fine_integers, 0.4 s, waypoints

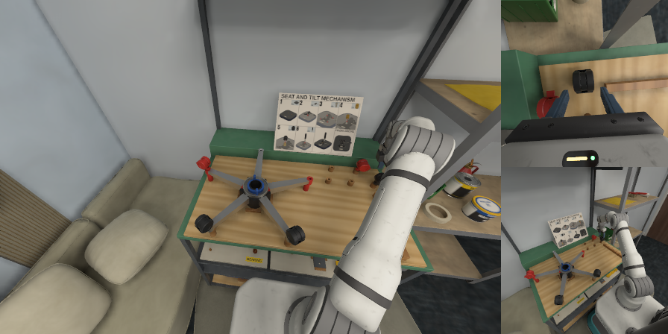R 675 -367 129, -1 -22 -98, -100 0 1, 60. Base. Camera 5 161 737, 71 10 -70, 14 -99 0
67489,-36684,12854,21076,-21010,2228,6027,0,0,0

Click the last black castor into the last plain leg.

67572,-37963,6035,21218,-20962,2139,6027,2,0,0
